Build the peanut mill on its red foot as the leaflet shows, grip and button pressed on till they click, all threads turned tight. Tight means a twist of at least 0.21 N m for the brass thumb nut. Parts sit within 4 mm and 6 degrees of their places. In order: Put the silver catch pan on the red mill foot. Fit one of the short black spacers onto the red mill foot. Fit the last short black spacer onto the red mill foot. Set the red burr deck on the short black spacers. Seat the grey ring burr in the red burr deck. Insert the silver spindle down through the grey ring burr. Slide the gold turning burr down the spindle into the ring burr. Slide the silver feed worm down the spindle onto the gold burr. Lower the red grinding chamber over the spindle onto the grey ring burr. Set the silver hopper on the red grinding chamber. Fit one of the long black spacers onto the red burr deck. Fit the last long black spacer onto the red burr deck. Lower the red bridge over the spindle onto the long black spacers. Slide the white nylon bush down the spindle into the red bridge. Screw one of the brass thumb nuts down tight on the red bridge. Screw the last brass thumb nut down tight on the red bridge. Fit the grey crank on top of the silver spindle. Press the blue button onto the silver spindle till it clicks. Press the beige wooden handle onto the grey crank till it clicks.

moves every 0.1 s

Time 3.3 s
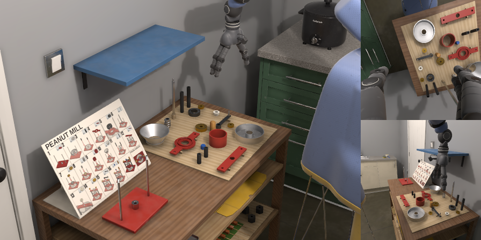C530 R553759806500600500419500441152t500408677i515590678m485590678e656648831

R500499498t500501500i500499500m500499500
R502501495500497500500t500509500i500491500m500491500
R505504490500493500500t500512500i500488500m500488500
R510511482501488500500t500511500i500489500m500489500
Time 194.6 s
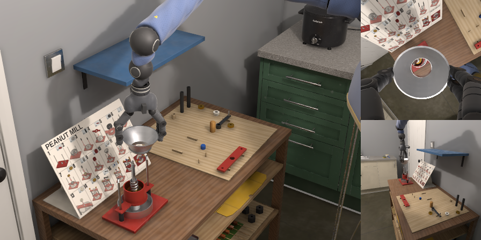C530 R463754652496600503593503536116t500429677i515568678m485567678e530632729

R492507467497490496500
R497509479498496498500
R500505490499499500500
hold
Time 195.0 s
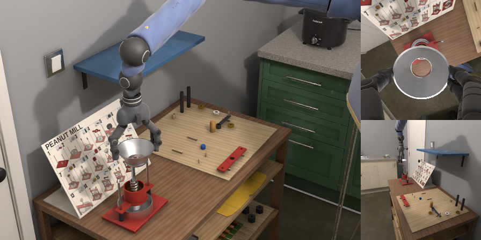C530 R460757641500600500589500545116t500429677i515568678m485567678e527636719

hold
hold
hold
hold
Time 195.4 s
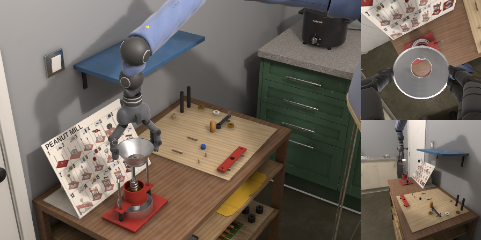C530 R460757641500600500589500545116t500429677i515568678m485567678e527636720

R502499499
hold
hold
R501499499
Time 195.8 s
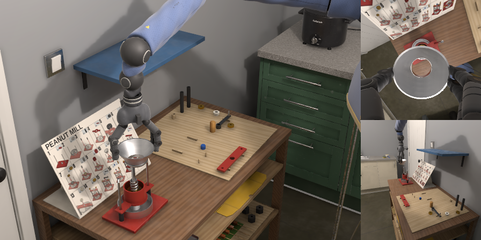C530 R460757641500600500589500545116t500429677i515568678m485567678e527636720

hold
hold
R497500510500499501500
R493502521e502501509
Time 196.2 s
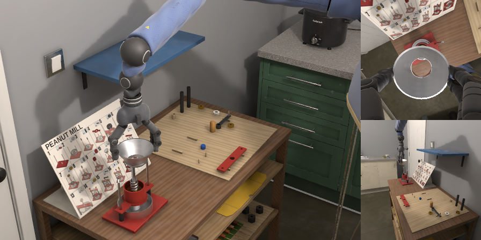C530 R460758642500600500589501545116t500429677i515568678m485567678e527636721

R492507524501500502500
R494514519501500502500
R498526508
R501536499
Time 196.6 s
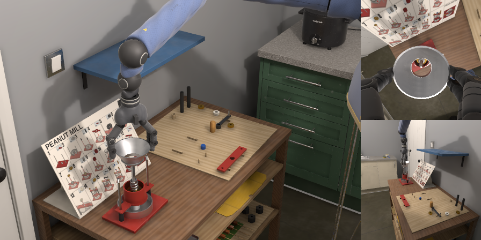C530 R456765651498600500589502546116t500429677i515568678m485567678e528639724

R502542496
R501542498
R501533500
R502522500
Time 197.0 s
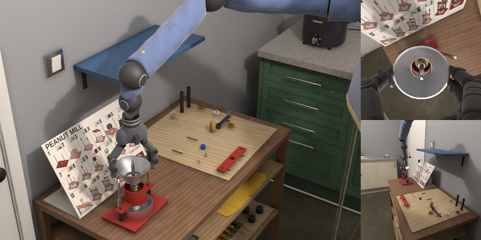C530 R456783651498600501589501546116t500429677i515568678m485567678e526651721

R502510499
hold
hold
hold
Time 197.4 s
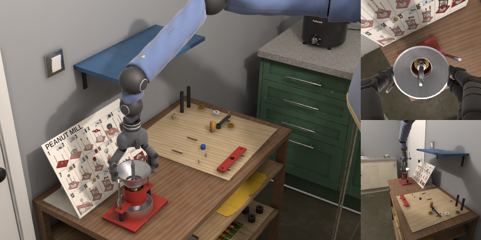C530 R456786651498600501589502546116t500429677i515568678m485567678e526653721

R501499499
R501500499
R501501499
R501501500
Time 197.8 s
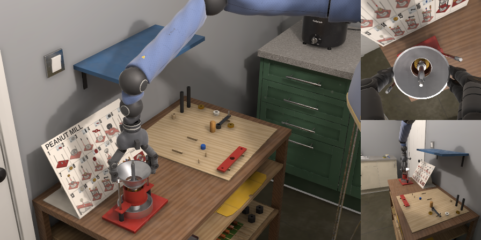C530 R456787651497600501589502546116t500429677i515568678m485567678e526653721

R501501500
R501501499
R501502499
R501502499
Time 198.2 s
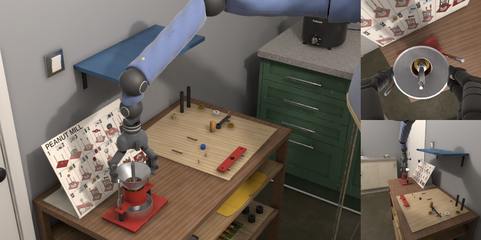C530 R456789651497600501589502546116t500429677i515568678m485567678e526654721

R502502499
R502502499
R502502499
R501501499
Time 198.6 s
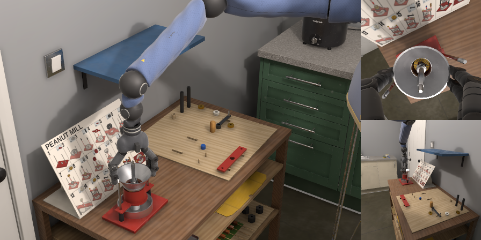C530 R456790651497600501589502546116t500429677i515567678m485567678e526655720

R501501499
R501501499
R501502499
R501501499
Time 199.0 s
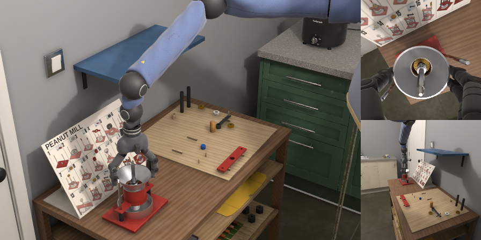C530 R456792651497600501589502546116t500429677i515568678m485567678e526656720

R502500499
R501498499
hold
R501498499
hold
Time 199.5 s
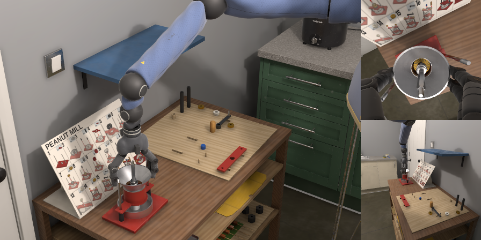C530 R456792651498600501589502546115t500429677i515567678m485567678e526656720

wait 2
Rt500508501i500495501m500494501
R501497499t500501500i500499500m500499500
Rt500499500i500501500m500501500
Rt500498500i500502500m500502500
Rt500497500i500503500m500503500
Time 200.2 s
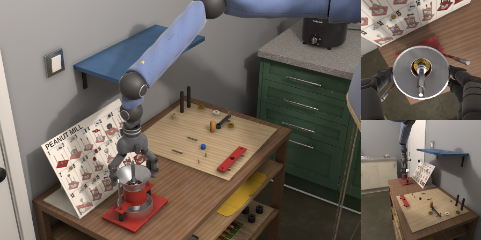C530 R456792651497600501589502546120t500426677i515569678m485568678e526656720

R502496499t500495500i500506500m500507500
R502485499t500490500i500512500m500513500
R501472499t500493500i500509500m500510500
R501459499t500497500
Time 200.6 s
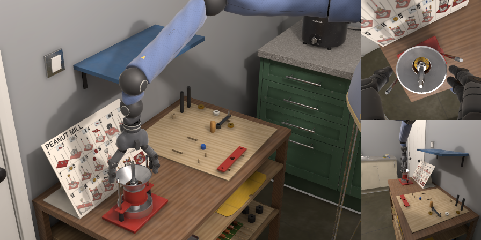C530 R456786651497600501589502546139t500417677i515579678m485580678e527653722

R501453499
R501460500
R501472499
R501485499
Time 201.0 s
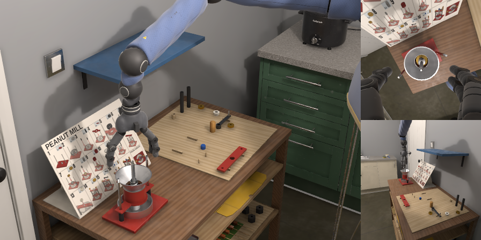C530 R456769651497600500589502546140t500418677i515580678m485581678e528643725

hold
hold
hold
R505488502t500505500i500497500m500496500
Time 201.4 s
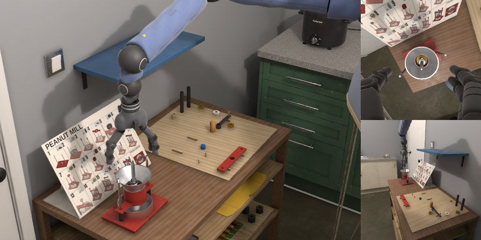C530 R456768651497600501589502546140t500418677i515580678m485581678e528642724

R509478508t500512500i500489500m500488500
R518482521500501500500t500512500i500489500
R529493534500502501500i500489500m500489500e515493541
R536503542500506503500t500505500i500489500m500488500
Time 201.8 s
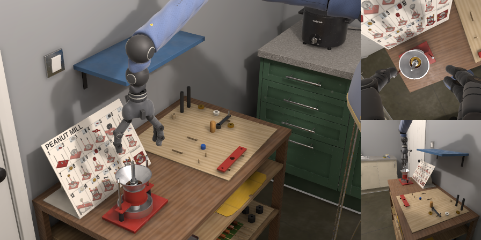C530 R462762658497600501589503545118t500429677i515570678m485570678e532637737

R540510547500509505500t500504500i500489500m500488500
R541514548500510507500t500505500i500489500m500488500
R542515547501510508500t500507500i500489500m500488500
R541516547501511509500t500508500i500489500m500488500e533509551
